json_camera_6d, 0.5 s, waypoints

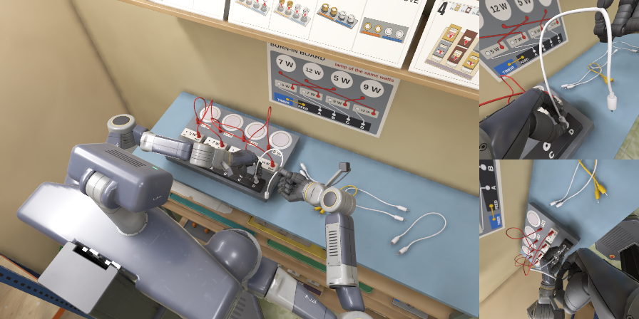R 111 32 1112, -79 -51 33, 15 37 92, 0, tips 17 39 107, 19 52 108, 7 45 62, -10 43 56, -22 42 51. L 52 59 1290, 35 66 67, -76 62 -21, 5, tips 15 -37 124, 24 -57 126, 6 -55 125, -10 -43 56, -22 -42 51. Base. Camera 1202, -9 -54 -83
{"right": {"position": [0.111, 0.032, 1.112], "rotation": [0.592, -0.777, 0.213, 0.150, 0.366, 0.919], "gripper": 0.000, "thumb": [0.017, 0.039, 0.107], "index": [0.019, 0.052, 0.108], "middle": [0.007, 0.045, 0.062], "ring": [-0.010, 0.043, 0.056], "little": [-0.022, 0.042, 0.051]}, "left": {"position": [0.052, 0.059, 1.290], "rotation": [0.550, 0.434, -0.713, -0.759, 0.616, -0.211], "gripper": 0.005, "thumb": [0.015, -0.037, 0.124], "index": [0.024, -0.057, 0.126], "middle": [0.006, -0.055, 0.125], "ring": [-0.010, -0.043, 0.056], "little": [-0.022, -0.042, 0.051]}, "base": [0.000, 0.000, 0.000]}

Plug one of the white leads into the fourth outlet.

{"right": {"position": [0.111, 0.032, 1.112], "rotation": [0.592, -0.777, 0.213, 0.150, 0.366, 0.919], "gripper": 0.000, "thumb": [0.018, 0.047, 0.103], "index": [0.020, 0.045, 0.104], "middle": [0.007, 0.045, 0.063], "ring": [-0.010, 0.043, 0.056], "little": [-0.021, 0.041, 0.052]}, "left": {"position": [0.052, 0.062, 1.295], "rotation": [0.551, 0.434, -0.713, -0.759, 0.616, -0.211], "gripper": 0.000, "thumb": [0.016, -0.049, 0.119], "index": [0.022, -0.049, 0.123], "middle": [0.006, -0.050, 0.122], "ring": [-0.011, -0.043, 0.056], "little": [-0.021, -0.041, 0.051]}, "base": [0.000, 0.000, 0.000]}
